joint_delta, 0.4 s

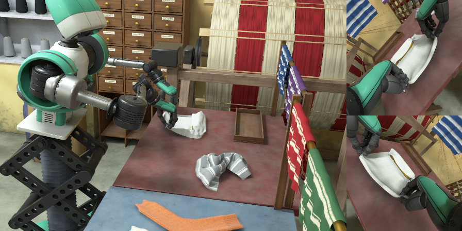R joints 85 11 -94 108 35 -79 80, 425 136 841, 5 2 -100, 92 38 6, 0, tips 16 43 122, 21 56 125, 4 54 124, -13 52 122, -28 53 109. L joints -34 64 34 129 69 -52 -2, 410 332 840, 5 -3 -100, -91 40 -6, 0, tips 15 -40 125, 21 -54 126, 4 -51 125, -13 -47 122, -28 -49 110. Torso joints 211. Base. Camera 563 -1357 1513, -7 92 -39, 100 9 3

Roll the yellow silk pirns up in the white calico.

R507498515489519496489500t502515494i500490497m500498499r500500500l500500500 L519525499493510488521500t500490497i499508498m500502499r500499500l500499500 B500500500
